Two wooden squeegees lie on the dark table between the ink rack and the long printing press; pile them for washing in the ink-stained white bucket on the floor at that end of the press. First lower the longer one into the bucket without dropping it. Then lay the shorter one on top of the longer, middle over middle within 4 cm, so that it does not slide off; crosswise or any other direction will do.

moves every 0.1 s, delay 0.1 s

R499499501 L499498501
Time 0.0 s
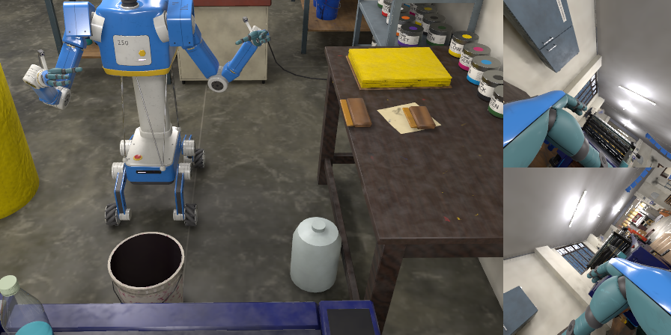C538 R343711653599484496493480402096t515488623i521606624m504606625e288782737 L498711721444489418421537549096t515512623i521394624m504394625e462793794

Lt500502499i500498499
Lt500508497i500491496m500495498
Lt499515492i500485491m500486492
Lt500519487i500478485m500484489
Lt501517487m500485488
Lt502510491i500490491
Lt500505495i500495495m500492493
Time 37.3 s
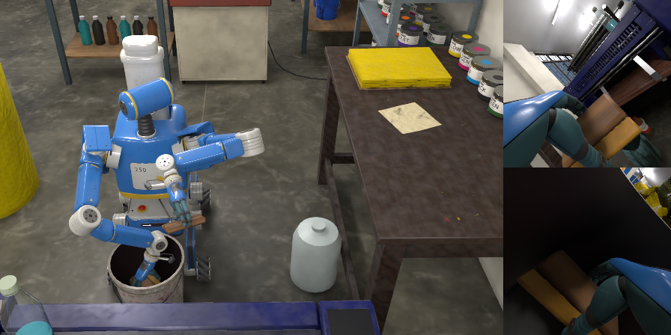C538 R388941605506600507427509432089t515493624i521597625m505597626e340844605 L440810569524582448466558574089t514508624i521404625m504403625e498776642

R500541500e502536517
R500531500e498531517
R499524500e495528516
R500521500e496525516
R500518500e496523516
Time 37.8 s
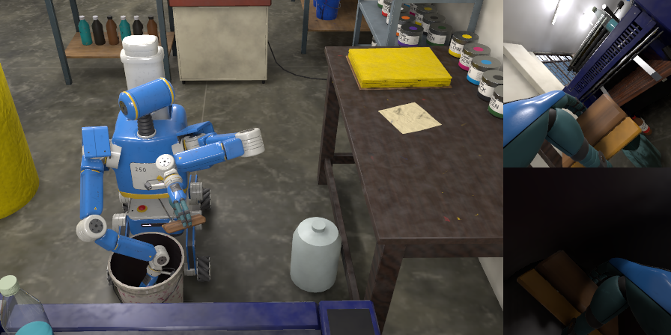C538 R388964605506600507427509432089t515493624i521597625m505597626e340863614 L440810569524582448466558574089t514508624i521404625m504403625e498776642

R500516500m499475498e497520515
R499510500e498513510
hold
hold
hold
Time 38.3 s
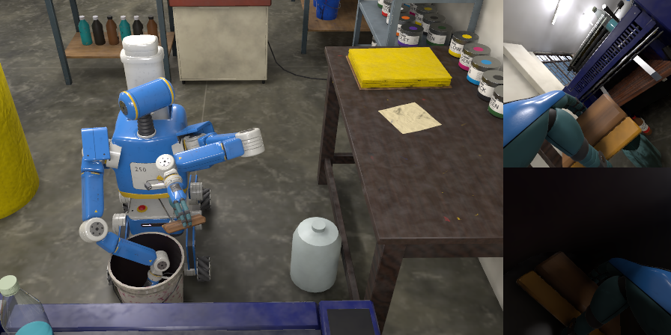C538 R387972605506600506427508432089t515493624i521597625m504597626e339870620 L440810569524582448466558574089t514508624i521404625m504403625e498776641

Rt501533503i500480501m500487500
Rt499500500i500500501m500499500
Rt500498499i500502500m500502500
R500499500t500497499i500504500m500504500
Rt500493497i500511497m500512498
Rt500488494i500515494m500516495
Rt500491495
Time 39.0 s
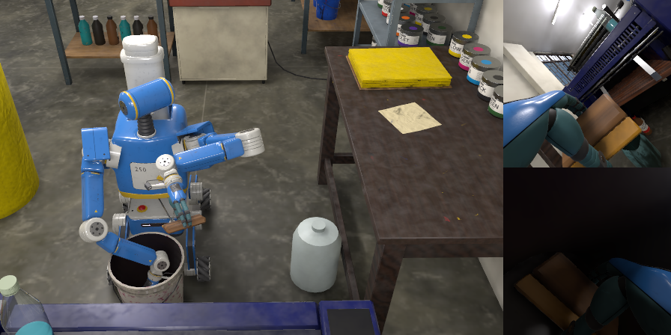C538 R388972605506600506427509432096t515488623i521603625m504603626e338871620 L440810569524582448466558574089t514508624i521404625m504403625e498776641

Lt505434493
hold
Ri500501499m501500499
R500494500
R500485500t501499500e490500499
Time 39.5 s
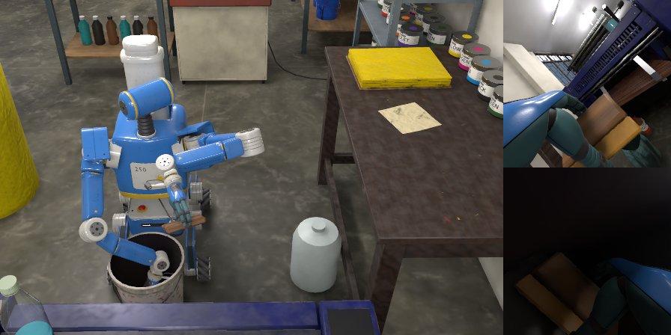C538 R387972605506600506427509432096t515480618i521614619m504615621e338871620 L440810569524582448466558574089t515508624i521404625m504404625e498776641

R499472500t500499500e485496496
R499460500
R500451499
R500447500
R500443500e489473483
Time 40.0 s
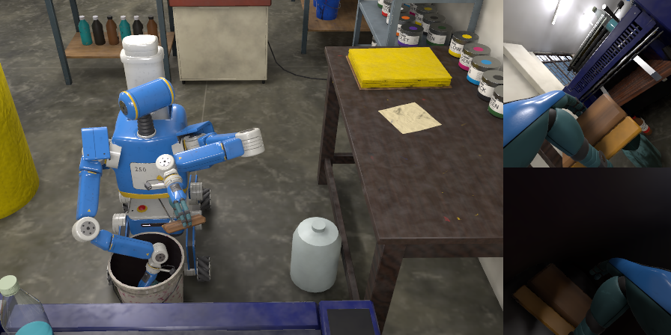C538 R387957605506600506427509432096t515479618i521615619m504615620e331866616 L440810569524582448466558574089t515508624i521404625m504404625e498776641

R500442501500500501500e493470483
R501442501e496467483
R501442501e496468485
R501442501e495471488
R501443501e495475491
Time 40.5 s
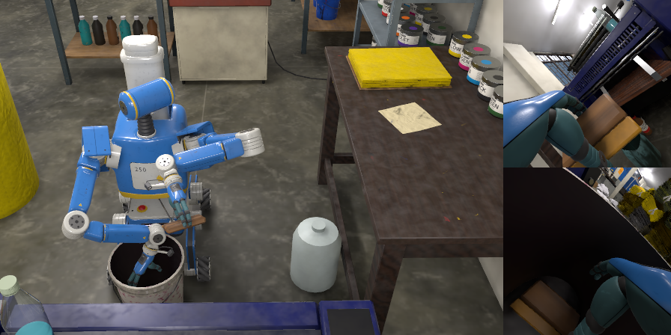C538 R388928605506600506427508432096t515479618i521615619m504615620e327850608 L440810569525582448466558574089t515508624i521404625m504404625e498776641

R502443501e499466489
R502443501e505449486
R501443501e509436487
R500442500e508428491
R491448495499499501500e498430498 L497501503501500500500
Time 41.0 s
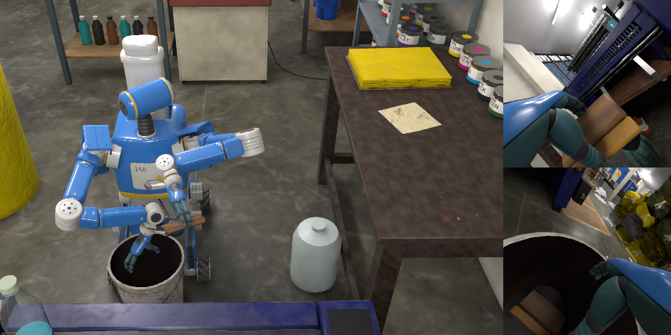C538 R388899606506600506427508432096t515479618i521615619m504615620e327828602 L440810569525582448466558574089t515508624i521404625m504404625e498776641

R478459487498498503500e483445504 L493507506503501501500
R465473479496497504500e469465508 L486515509506502502500t503434493
R458486473495496504500 L479524513509503503500
R454495470494495505500 L474531516511504504500
R453499470494495505500 L472535518513504504500
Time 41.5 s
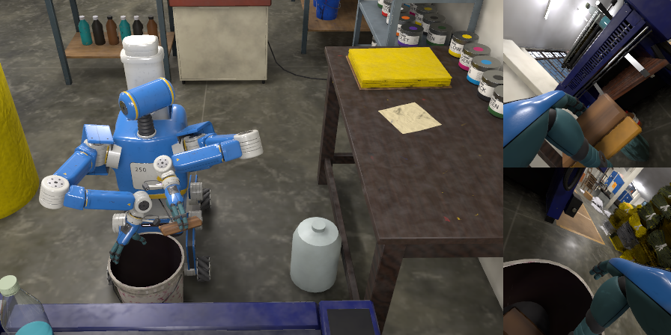C538 R376881598501600500430501429096t515479618i521615619m504615620e317804604 L435816573521586454466551579089t515508624i521404625m504404625e496777639

R452499470494495505500 L470538520514504504500
R452499471494495505500e462491519 L469539521514504505500e482508479
R453498471494495505500e465491520 L469539520514504505500e482510480
R453498470494496505500e467493521 L470539520514504505500e482513479
R455498471494496505500e467501522 L470540520513504505500e481517478
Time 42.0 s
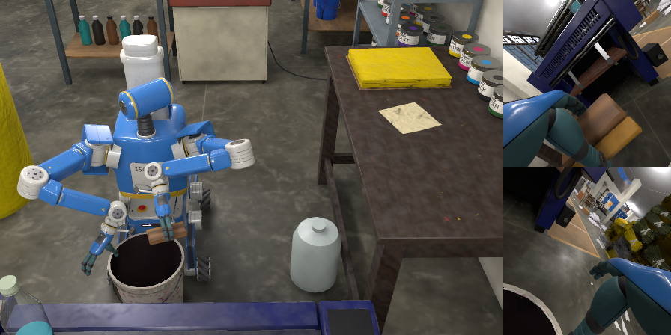C538 R354881583494599491436489424096t515479618i521615619m504615620e297799613 L421835582512595472469531590089t515508624i521404625m504404625e488781629

R458498473494496505500 L470540520513504505500e481518479
R465499479495496504500 L471539519513504504500e480520480
R473498483496497503500 L471540519513504504500e479523480
R484498490 L472541518511504504500e479526481
R493498496 L472542518510503504500e478528482
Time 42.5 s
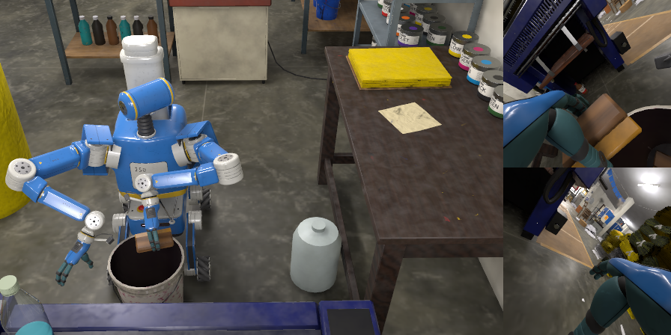C538 R331880569486597481444477421096t515479618i521615619m504615620e283799623 L404859594503600497474504597089t515508624i521404625m504404625e477791618

R499498499499500500500 L474542517508502503500e477530483
L478540515504501502500e476527486
R501498501 L483535513
L488526510500501501500
L493515506t502434493
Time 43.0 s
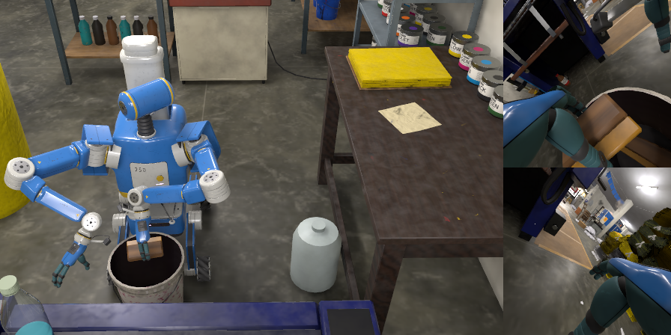C538 R329880568486597480444476421096t515479618i521615619m504615620e282799624 L392880603499600508478492597089t515508624i521404625m504404625e465805610

hold
L499500501
L500498500
hold
hold
hold
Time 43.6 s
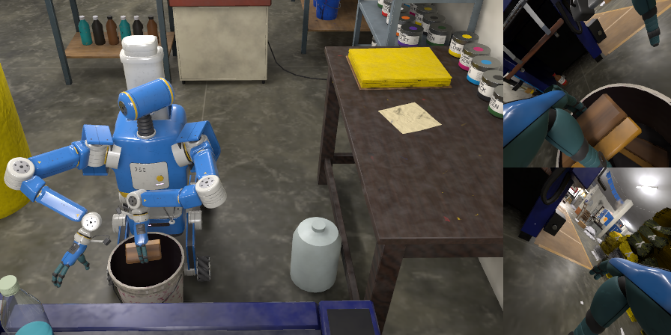C538 R329880568486597480444476421096t515479618i521615619m504615620e282799624 L390885604499600508479491597089t514508624i521404625m504403625e462808609

L501498500
R501498499 L501498499
hold
hold
hold
L500507501500499500500
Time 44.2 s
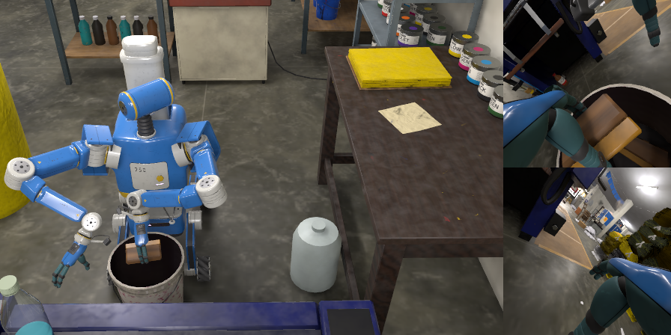C538 R330880567486597480444476421096t515479618i521615619m504615620e282799624 L390885604499600508479491597089t514508624i521404625m504403625e463808609

L500517501
R500499501 L500530501
L500539499e493524497
L500546498e493527498
L499549497e492533500
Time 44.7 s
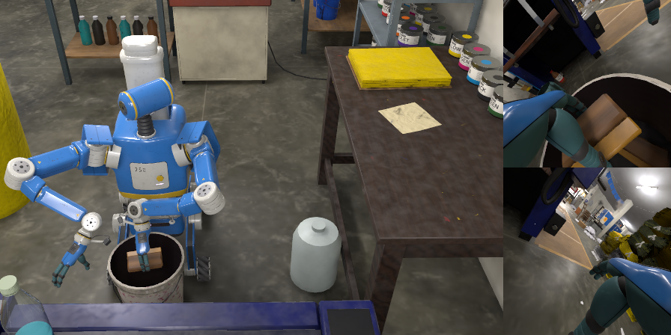C538 R329880568486597480444476421096t515479618i521615619m504615620e282799624 L390899603499600509478491597089t514508624i521404625m504403625e461816608

L499552497e491535501
L499552497e491535503
L500553497t505434493e491535504
L500552498e491535506
L500551499e490535508
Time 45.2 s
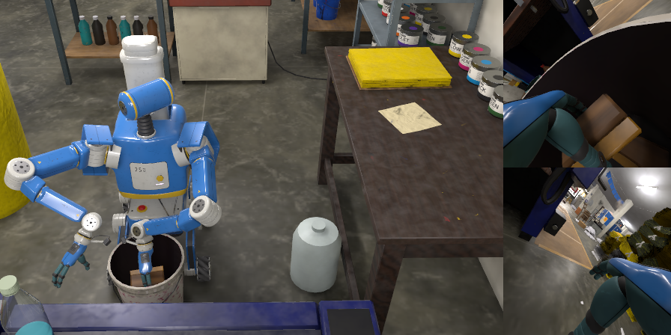C538 R329880568486597480444476421096t515479618i521615619m504615620e282799624 L389927602499600509478491597089t514508624i521404625m504403625e456833609

L500551499e490534509
L500548500e490532510
L500544500e490530511
L500534500e492524510
L500527500e493519509
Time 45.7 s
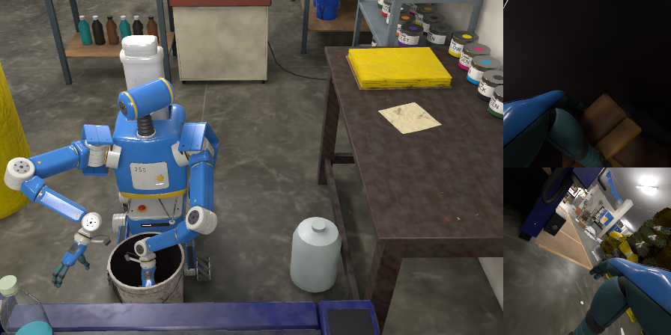C538 R329880568486597480444476421096t515479618i521615619m504615620e282799624 L389952601499600509478491597089t515508624i521404625m504403625e450850613

L501521500e495515507
L500519501e495513507
L501517500
L500515501
L500509500
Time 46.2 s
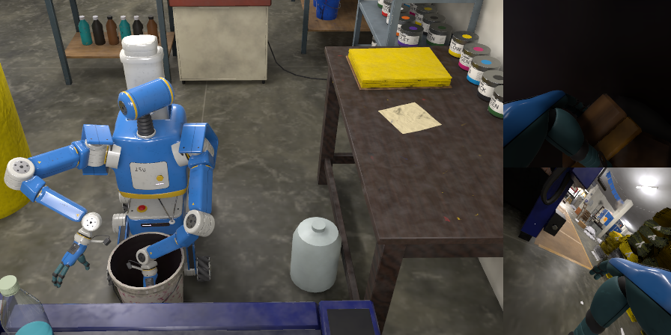C538 R329880568486597480444476421096t515479618i521615619m504615620e282799624 L389963601499600509478491597089t515508624i521404625m504403625e447859618

hold
hold
hold
L500502500
L500504500
L501504501
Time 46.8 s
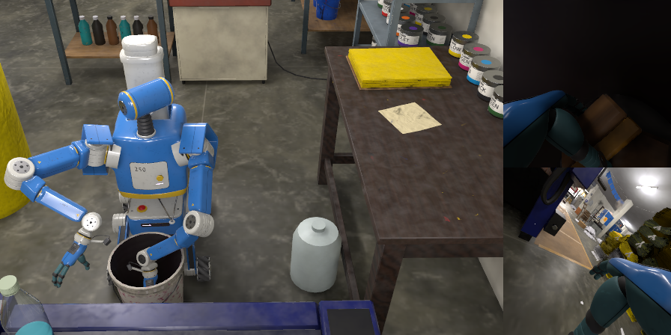C538 R329880568486597480444476421096t515479618i521615619m504615620e282799624 L389966601499600508478492597089t515508624i521404625m504404625e447861619

hold
hold
Lt501466503i500523501m500512500
Lt499500500i500500501m500501500
Lt500502499i500498500m500498500
Lt500503499i500496500m500496500
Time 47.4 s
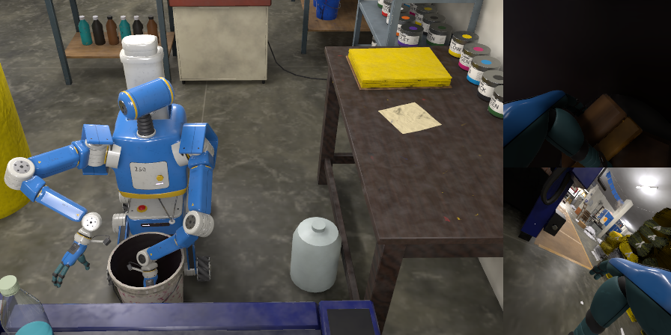C538 R329880568486597480444476421096t515479618i521615619m504615620e282799624 L389966601499600507478493597091t515510624i521404625m504403625e446861619

Lt500506497i500488497m500487499
L500500500t500514492i500483494m500478494
Lt500509494m501478492
Lt500504497
Lt503499500m500500499
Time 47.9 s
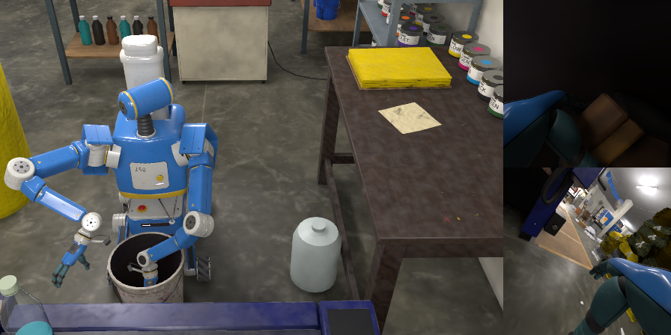C538 R329880568486597480444476421096t515479618i521615619m504615620e282799624 L389967601499600508478492597096t515522617i521387621m504383620e446862619

Lt500499501m500505502
hold
Lt501500500
L500492500t502500500
L500481500499499500500t501500500
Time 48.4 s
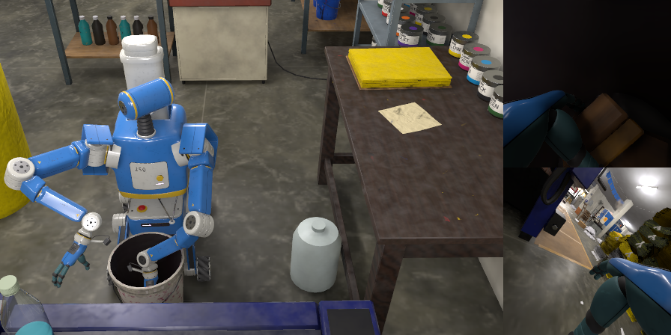C538 R329880568486597480444476421096t515479618i521615619m504615620e282799624 L389967601499600509478491597096t516521618i521385619m504384620e447862619

L500469500t498500500e505481489
L500460500499500500500t498500500e507474486
L500453500e510471486
L500447500e511467486
L500445500e510464487
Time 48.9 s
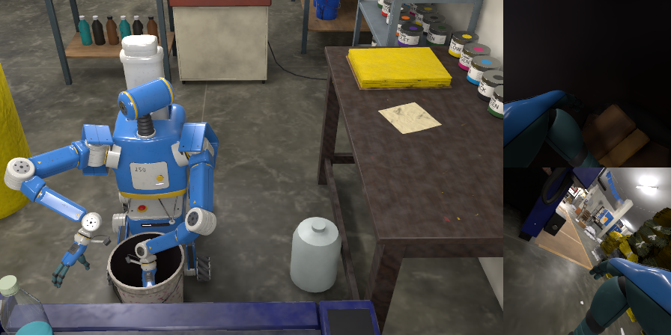C538 R329880568486597480444476421096t515479618i521615619m504615620e282799624 L389954601499600507477493597096t515521618i521385619m504384620e450852614

L500445501e510464489
L500444501e510467492
L501445502e510465493
L501444502
L501444503
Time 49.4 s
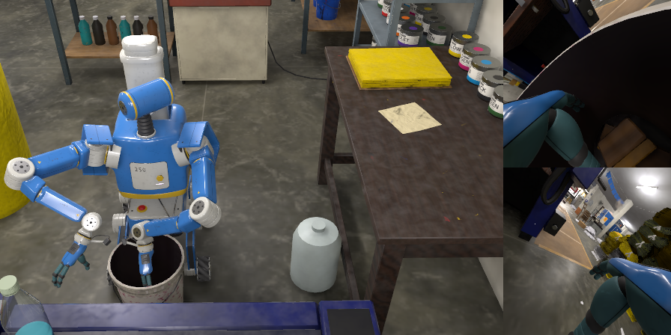C538 R329880568486597480444476421096t515479618i521615619m504615620e282799624 L389923602498600507477493597096t515521618i521385619m504384620e456833609

L501443503e509465498
L501444504e507464499
L502445502e509463501
Re500501500 L504445499499500499500
L508449491496500499500
